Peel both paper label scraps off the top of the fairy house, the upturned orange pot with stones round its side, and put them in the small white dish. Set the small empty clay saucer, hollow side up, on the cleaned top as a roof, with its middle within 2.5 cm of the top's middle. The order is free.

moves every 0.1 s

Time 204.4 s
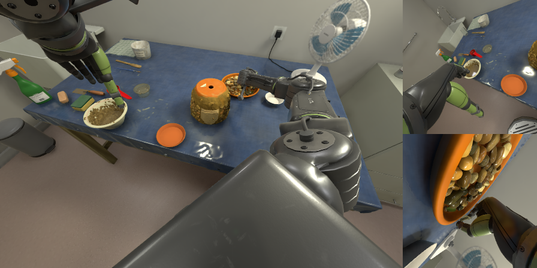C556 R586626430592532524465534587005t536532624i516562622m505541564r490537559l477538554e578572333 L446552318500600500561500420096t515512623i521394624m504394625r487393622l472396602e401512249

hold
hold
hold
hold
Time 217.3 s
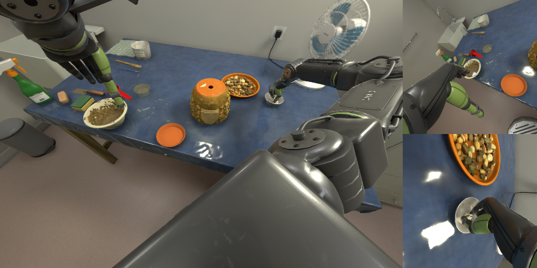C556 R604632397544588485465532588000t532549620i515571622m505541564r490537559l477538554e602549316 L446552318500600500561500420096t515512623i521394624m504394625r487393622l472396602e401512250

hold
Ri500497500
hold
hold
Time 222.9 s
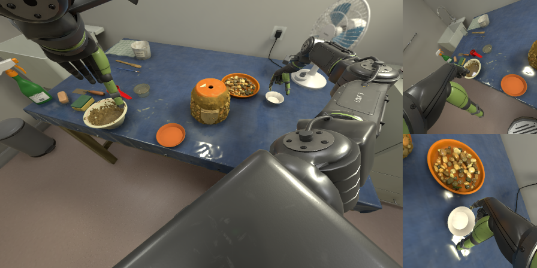C556 R601619402512595471465531588071t515489623i515607623m506543574r490540565l478539559e597554321 L446552318500600500561500420096t515512623i521394624m504394625r487393622l472396602e401512249

Rt500503501i498497501r500501501
Rt500517501i500488502
Ri500488502
Rt500512500i500487500
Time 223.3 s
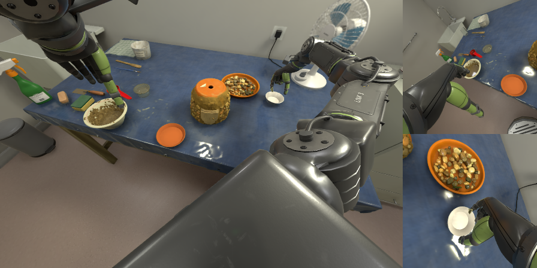C556 R601619402512595471465531588050t515504624i515594625m506544574r490540566l478539559e597554321 L446552318500600500561500420096t515512623i521394624m504394625r487393622l472396602e401512249

Rt500512500i500489500
Rt500514500i500489500
Rt500514500i500488500
Rt500510500i500488500
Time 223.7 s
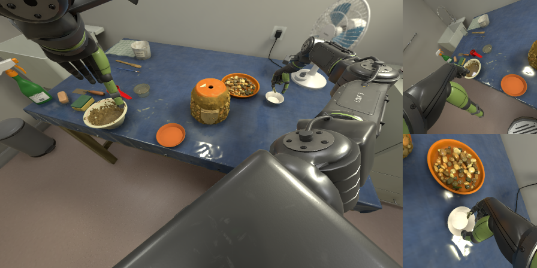C556 R601619402512595471465531588027t515519624i515579625m506544574r490540566l478539559e597554321 L446552318500600500561500420096t515512623i521394624m504394625r487393622l472396602e401512249

Rt500508500i500488500
Rt500508500i500488500
Rt501509500i501487500
Rt500511500i501488500
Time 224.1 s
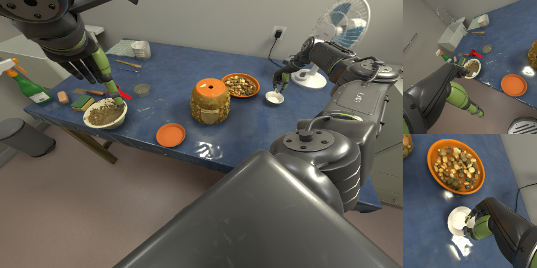C556 R601619402512595471465531588009t515530625i515564626m506544574r490540566l478539559e597554321 L446552318500600500561500420096t515512623i521394624m504394625r487393622l472396602e401512249

Rt501503498i501496498
Rt501512495i502488494m500500497r500500497l501500498
Rt503522490i504479489
Rt503526488i504477488m500500497r500500497l501500497
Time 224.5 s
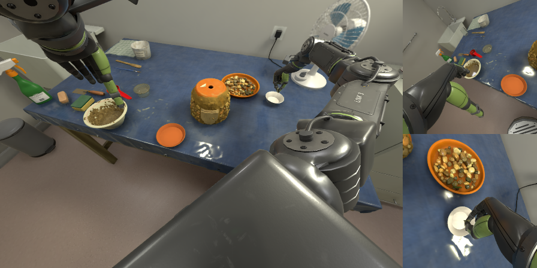C556 R601619402512595471465531588000t516541621i518551621m506544571r490540563l479539558e597554321 L446552318500600500561500420096t515512623i521394624m504394625r487393622l472396602e401512249

Rt502516492i502486493m500500497r500500497
R499499498t502520491i503482491m500500497r500500497l500500498
R499500498t502520491i501480490m500500497r500500497l500500498
R500501498t505519491i500480489m500500497r500500497l500501498
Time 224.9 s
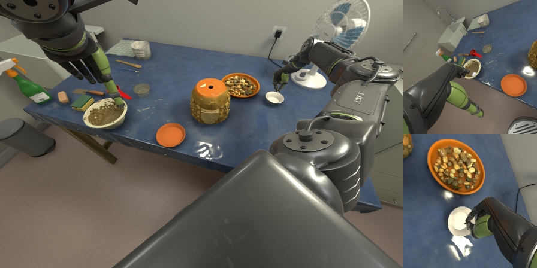C556 R600619402512595471465531588000t512543620i518550621m506544568r490540560l479539555e597554321 L446552318500600500561500420096t515512623i521394624m504394625r487393622l472396602e401512249

R500501499t508520491i503479489m500500497l500501498
R500501499t508519492i503481491m500500497r500501497l500501498
R499501498t508517493i503483492m500500497l500501498
R499501498t508515494i502486493m500501498l500501498
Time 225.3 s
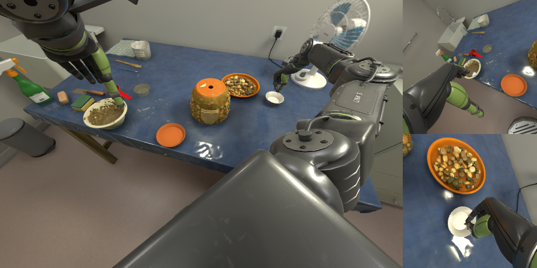C556 R600620402512595471465531588000t512543621i518550622m506544564r490541557l478541552e597554322 L446552318500600500561500420096t515512623i521394624m504394625r487393622l472396602e401512249

R500501498t509512496i502490495m500501498r499501499
R500501498t508508498i500493497l500501499
R500501498t507504499i499495498r500502499
R499501499t507502499i499498499
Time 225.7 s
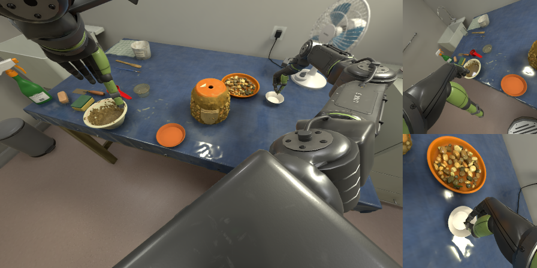C556 R601621402512595471465531588000t515541622i518551623m506545562r490543556l478542551e597555322 L446552318500600500561500420096t515512623i521394624m504394625r487393622l472396602e401512249

R499501499t506501500i499500500
Rt503503499i499498499
R500500498t500505499i500496499
R500501498i501495499
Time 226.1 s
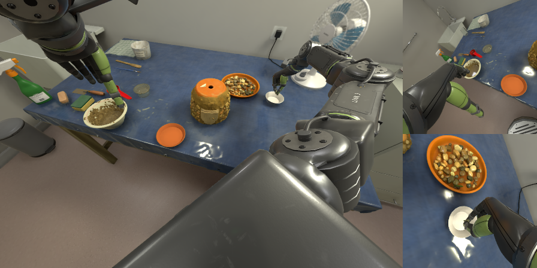C556 R601622402512595471465531588000t519541623i517552624m506545562r490543556l478542551e596555322 L446552318500600500561500420096t515512623i521394624m504394625r487393622l472396602e401512249

R500501498t499504499
R499501498t499503499i500496499
R500501498t499501500i500498500m500500501
R500501498t498500500i500499500m500500502r499500501l501499501
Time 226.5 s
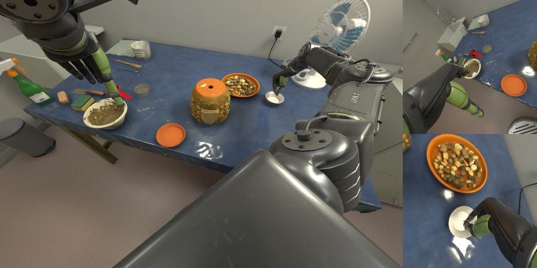C556 R601624402512595471465531588000t518540623i517552624m506545563r490543556l478542551e596555322 L446552318500600500561500420096t515512623i521394624m504394625r487393622l472396602e401512249

R500501498t498499500i500501500m500499503r500499503l501499502
R499501498t498500500m500499504r500499504l501499503
R500501499t499499500m500499504r500499504l500499503
R500501499t499499501i500501501m500500504r500499503l500499503
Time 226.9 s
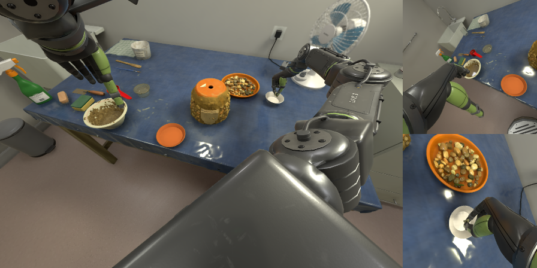C556 R601625402512595471465531588000t516539623i517554624m506544568r490542560l478541554e596556322 L446552318500600500561500420096t515512623i521394624m504394625r487393622l472396602e401512250

Rm500500503r500499503l500499503
R499501498m500500503
R499501498r500500502
R499501498t499501500m500500502l501500501
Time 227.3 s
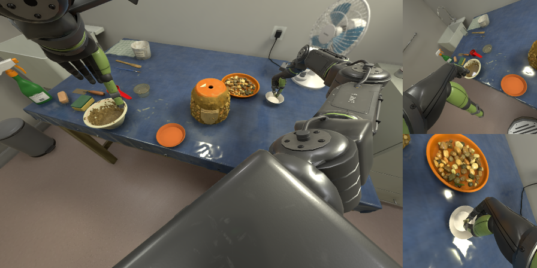C556 R600626402512595471465531588000t516538624i517554625m506544571r490541563l478540557e596556322 L446552318500600500561500420096t515512623i521394624m504394625r487393622l472396602e401512249

R500501498r500500501
R500501498l500500501
R500501499m500500501r500499501
hold
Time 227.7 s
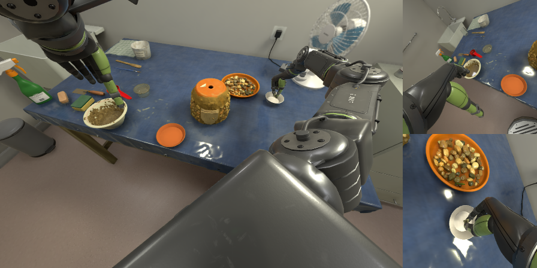C556 R601627402512595471465531588000t515539624i517555625m506544572r490540564l478540558e596557323 L446552318500600500561500420096t515512623i521394624m504394625r487393622l472396602e401512250

hold
R499498498
hold
R500498498500500501500l501500501
R501500497499501504500t500499500r500500501
R501504495498503507500t500497500i499503500m500500501
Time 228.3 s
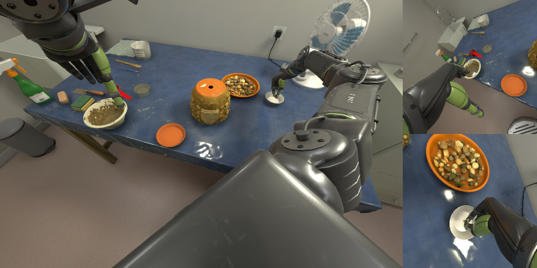C556 R601627402509595470464531588000t515538624i517555625m506544573r490540565l479540559e595557323 L446552318500600500561500420096t515512623i521394624m504394625r487393622l472396602e401512250

R502506495496504509500t500496500i499505500r500500501l500499501
R503506496494504509500t500496500i499505500m500500501
R501504497495503508500i499504500
R498502495496502505500e467509523
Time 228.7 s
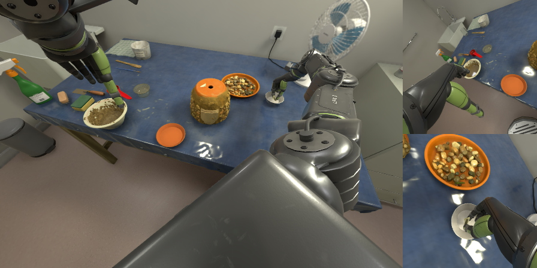C556 R601630401495593464465532588003t515534624i516559625m506544574r490540566l479539560e586563330 L446552318500600500561500420096t515512623i521394624m504394625r487393622l472396602e400512249

R498499495498501502500i500502500e480503513
hold
hold
hold
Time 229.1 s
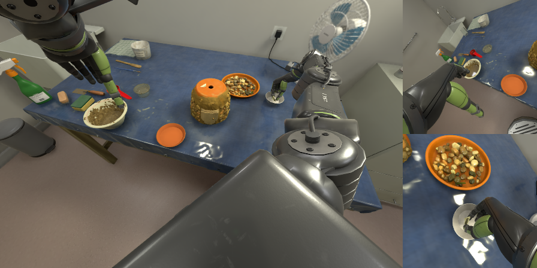C556 R601630400493592462465533588004t515534624i516561625m506544574r490540566l479539560e581564333 L446552317500600500561500420096t515512623i521394624m504394625r487393622l472396602e401512249

hold
Ri500499500
hold
R499498497
hold
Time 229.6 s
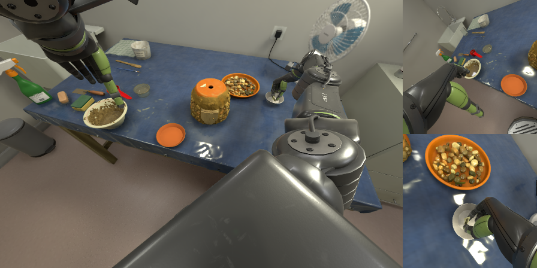C556 R601631400493592462465533588003t515534624i516560625m506544574r490540566l479539560e581564333 L446552318500600500561500420096t515512623i521394624m504394625r487393622l472396602e401512249

hold
hold
hold
hold
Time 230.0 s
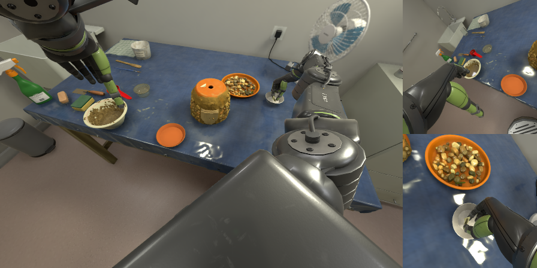C556 R601631400493592462465533588003t515534624i516560625m506544574r490540566l479539560e581564333 L446552318500600500561500420096t515512623i521394624m504394625r487393622l472396602e401512249

hold
Ri499499500
hold
hold
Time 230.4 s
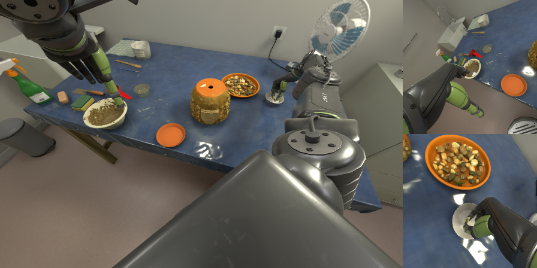C556 R601631400493592462465533588003t515534624i516560625m506544574r490540566l479539560e581564333 L446552318500600500561500420096t515512623i521394624m504394625r487393622l472396602e401512249

hold
hold
hold
hold
hold
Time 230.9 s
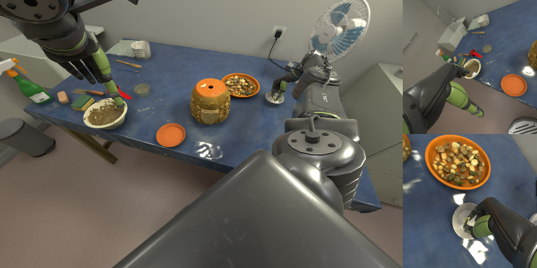C556 R601631400493592462465533588003t515534624i516559625m506544574r490540566l479539560e581564333 L446552318500600500561500420096t515512623i521394624m504394625r487393622l472396602e401512249

hold
hold
hold
Ri499501500
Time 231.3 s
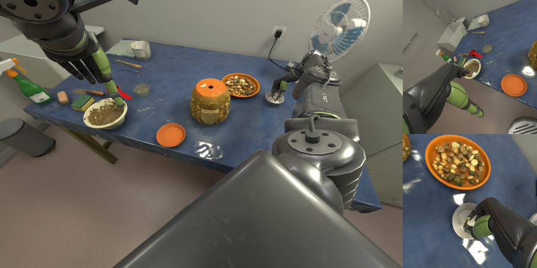C556 R601631400493592462465533588003t515534624i516559625m506544574r490540566l479539560e581564333 L446552318500600500561500420096t515512623i521394624m504394625r487393622l472396602e401512249

hold
hold
hold
hold
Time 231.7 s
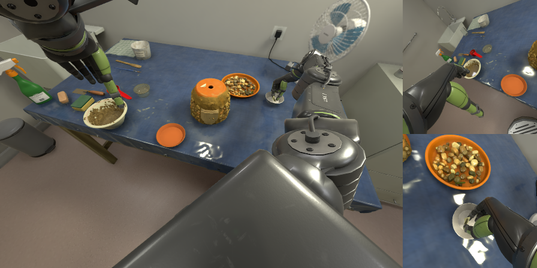C556 R601631400493592462465533588003t515534624i515560626m506544574r490540566l479539560e581564333 L446552318500600500561500420096t515512623i521394624m504394625r487393622l472396602e401512249

hold
hold
hold
Ri499500500
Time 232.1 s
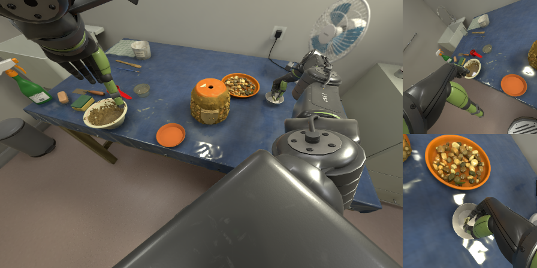C556 R601631400493592462465533588003t515534624i515560626m506544574r490540566l479539560e581564333 L446552318500600500561500420096t515512623i521394624m504394625r487393622l472396602e401512249

hold
hold
Ri500499500
hold
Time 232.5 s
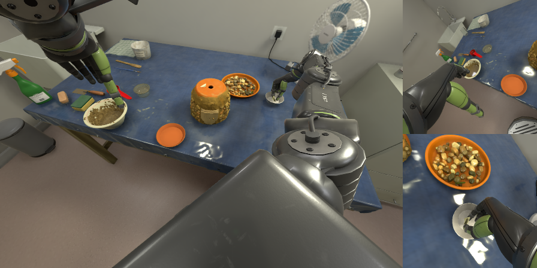C556 R601631400493592462465533588003t515534624i515560626m506544574r490540566l479539560e581564333 L446552318500600500561500420096t515512623i521394624m504394625r487393622l472396602e401512249

hold
hold
hold
hold
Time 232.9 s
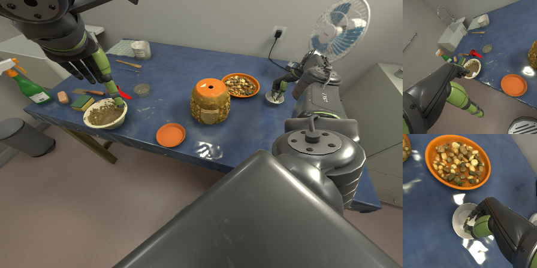C556 R601631400493592462465533588003t515534624i516559626m506544574r490540566l479539560e581564333 L446552318500600500561500420096t515512623i521394624m504394625r487393622l472396602e401512249

hold
hold
hold
Ri499501500
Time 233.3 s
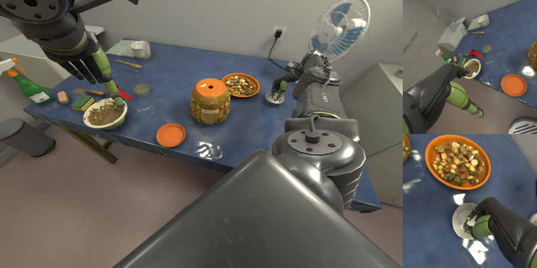C556 R601631400493592462465533588003t515534624i516559626m506544574r490540566l479539560e581564333 L446552318500600500561500420096t515512623i521394624m504394625r487393622l472396602e401512249

hold
hold
hold
hold
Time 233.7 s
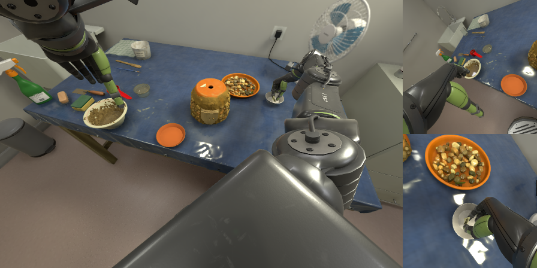C556 R601631400493592462465533588003t515534624i515560626m506544574r490540566l479539560e581564333 L446552318500600500561500420096t515512623i521394624m504394625r487393622l472396602e401512249

hold
hold
hold
hold
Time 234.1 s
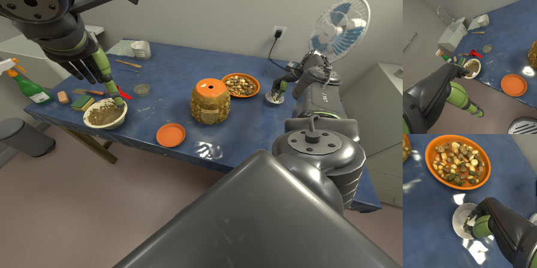C556 R601631400493592462465533588003t515534624i515560626m506544574r490540566l479539560e581564333 L446552318500600500561500420096t515512623i521394624m504394625r487393622l472396602e401512249

Ri500500499
hold
hold
hold
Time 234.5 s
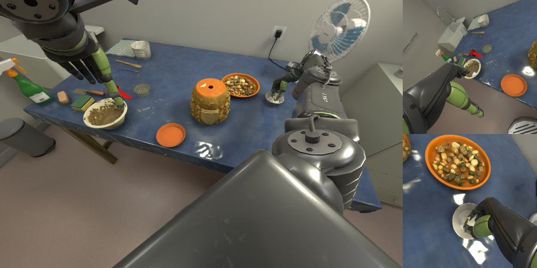C556 R601631400493592462465533588003t515534624i516560625m506544574r490540566l479539560e581564333 L446552318500600500561500420096t515512623i521394624m504394625r487393622l472396602e401512249

hold
Ri499500501
hold
hold
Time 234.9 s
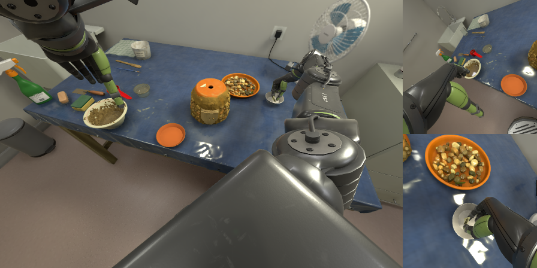C556 R601631400493592462465533588003t515534624i515560626m506544574r490540566l479539560e581564333 L446552318500600500561500420096t515512623i521394624m504394625r487393622l472396602e401512249

hold
R499498497500506500500t500503499i500496499e520498487
R499498497500513501500t501507498i502492497m500500498r500501499l500501498
R500497495500517502500t501511497i502488496m500500497r500500497l501500497
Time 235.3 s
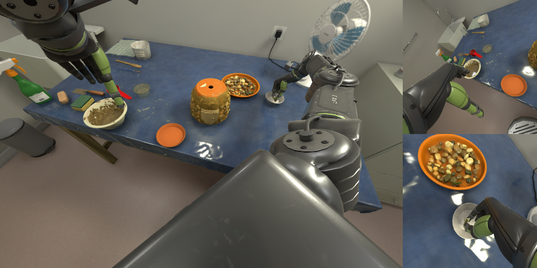C556 R601630400488592463476533591000t516538623i517554624m506544573r490540565l479539558e588563328 L446552317500600500561500420096t515512623i521394624m504394625r487393622l472396602e401512249

R499497497500518502500t501511496i502490496m500500497l501500497
R499497497500519501500t500506498i500495498m500500497r500500497l501501497
R498498498500519501500m500500497r500500497l501500497
R499498497500516501500t501504499i501496499m500500497r500500497l500500498
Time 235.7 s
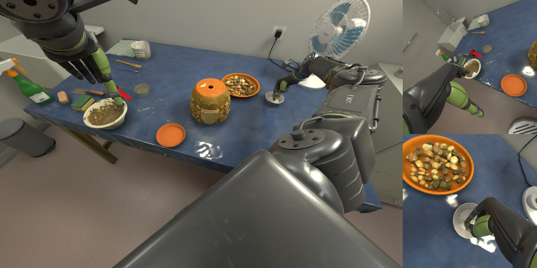C556 R600630400476591467501534594000t515540622i517552623m507544569r491540561l479539555e596558322 L446552318500600500561500420096t515512623i521394624m504394625r487393622l472396602e401512249

R499498497500512501500m500500497r500500497l500500498
R500498498500507501500t501504499i501497499m500500497r500500497l500500498
Rt500503499m500500497l500501498
Rt500502500i500499500m500500497r499501499
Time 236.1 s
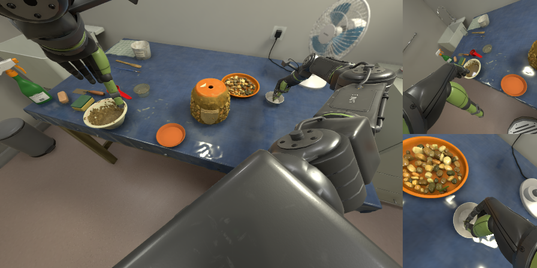C556 R600630400473591469509535593000t516540623i517552624m507544565r491540558l479540552e598556321 L446552318500600500561500420096t515512623i521394624m504394625r487393622l472396602e401512250

Rt500501500m500501499l500501500
Rt500502499r499502500
Rt501507498i501494498l500501500
Rt501508497i501492497m500500499r500502499
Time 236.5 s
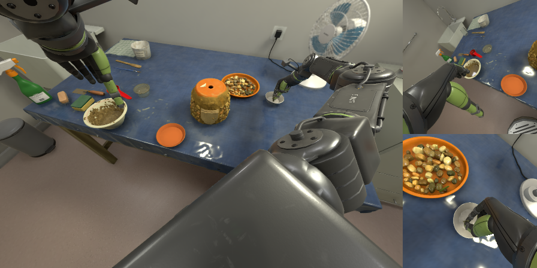C556 R600630400473591469508535593000t516541623i517552624m507545564r490542558l478541552e598556321 L446552318500600500561500420096t515512623i521394624m504394625r487393622l472396602e401512250

Rt501509497i501491496l500501499
Rr500501498
Rt501509497m500500499
hold
Rt501508497i501493497
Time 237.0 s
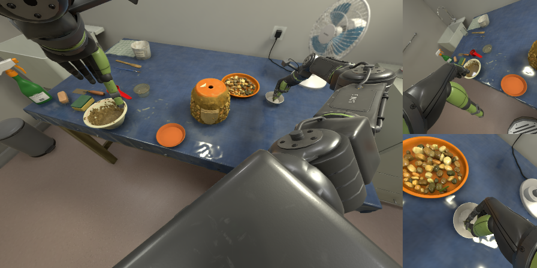C556 R600630400473591469508535593000t515541623i517551624m507545563r490543556l478542551e598556321 L446552318500600500561500420096t515512623i521394624m504394625r487393622l472396602e401512250

R500498499498500500500t501506498i501495498
R500499499495500500500t501504499i501496499
R499499499t501502499i501497499
Rt501502500i500498500m500500501r500500501
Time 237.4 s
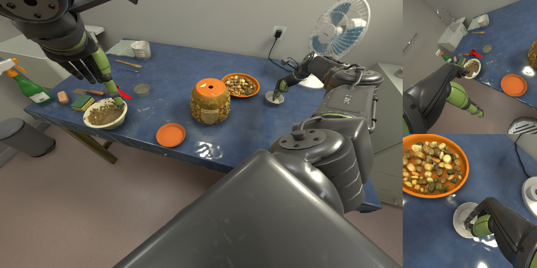C556 R600630400473589465508539592000t516540623i517552624m507545563r490543556l478542551e595559323 L446552318500600500561500420096t515512623i521394624m504394625r487393622l472396602e401512249

R500498498500500500500t500501500i499499500m500500502l501499501
Rt501500500i499500500m500499503r500499502l501499502
Rm500499503r500499503l501499503
Rm500499504r500499503l500499503
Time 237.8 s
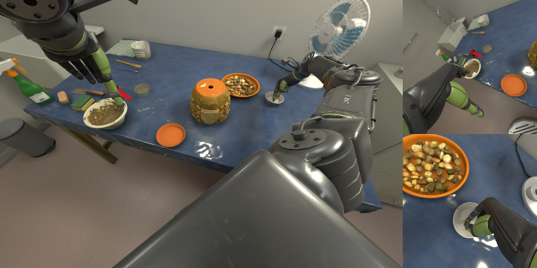C556 R600630400472589465508539592000t516539623i517553625m507544566r490542559l479541553e595559323 L446552318500600500561500420096t515512623i521394624m504394625r487393622l472396602e401512250

Rt499500500m500500502
Rt499500500m500500499r500500499l500500499
R499499497t500499500i500501500
R499500497t500499500i500502500m500500498
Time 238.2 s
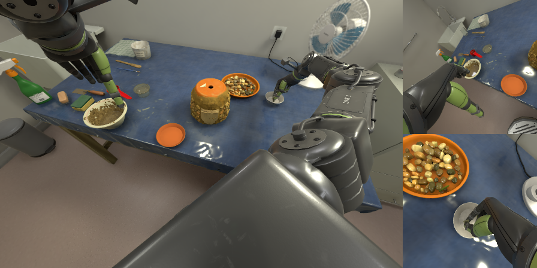C556 R600630400472589465508539592000t516539624i517553625m507544567r490542559l478540554e595559323 L446552318500600500561500420096t515512623i521394624m504394625r487393622l472396602e401512249

R500501498t500499500r500500499
R500501500501500500500
R500502500502500500500
hold
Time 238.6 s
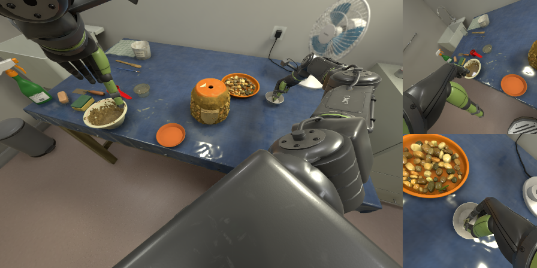C556 R600632400472590466508538592000t516538624i517555625m507544566r490542558l478540553e595559323 L446552318500600500561500420096t515512623i521394624m504394625r487393622l472396602e401512249

hold
hold
R500499499501500499500t500498500i499502500
R500500500502499498500i499503500
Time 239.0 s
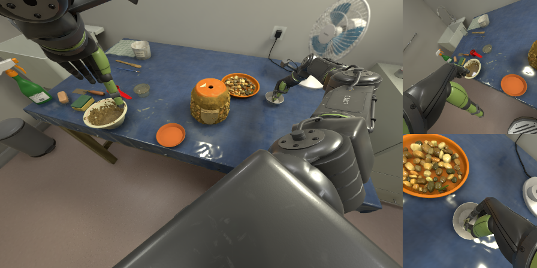C556 R600632400473590466508537593000t516537624i516555625m507544566r490541558l478540553e595559323 L446552318500600500561500420096t515512623i521394624m504394625r487393622l472396602e401512249

R500501501503499498500
R500501501504500499500
R500500500
hold
